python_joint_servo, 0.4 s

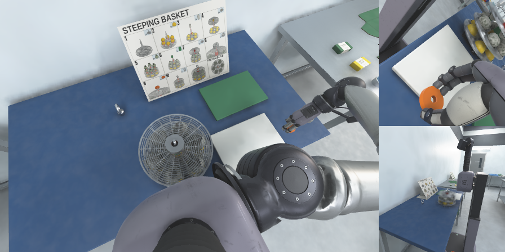R joints 98 121 64 90 -63 -91 -125, 162 -480 66, 0 -1 -100, 0 100 -1, 29, tips 13 17 104, 20 59 105, 5 59 105, -8 34 50. Torso joints 846. Base. Head -24 67. Camera 102 -27 645, 36 -16 -92, -41 -91 0
arm.servo_j([1.707, 2.113, 1.124, 1.568, -1.103, -1.592, -2.178])
arm.gripper.move(0.029)
arm.move_thumb(0.013, 0.017, 0.104)
arm.move_index(0.020, 0.059, 0.105)
arm.move_middle(0.005, 0.059, 0.105)
arm.move_ring(-0.008, 0.034, 0.050)
torso.move(0.846)
base.move(0.000, 0.000, 0.000)
head.move(-0.418, 1.171)

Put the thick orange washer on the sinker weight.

arm.servo_j([1.666, 2.138, 1.254, 2.060, -1.152, -1.656, -2.009])
arm.gripper.move(0.015)
arm.move_thumb(0.014, 0.030, 0.102)
arm.move_index(0.019, 0.053, 0.104)
arm.move_middle(0.005, 0.053, 0.103)
arm.move_ring(-0.008, 0.034, 0.048)
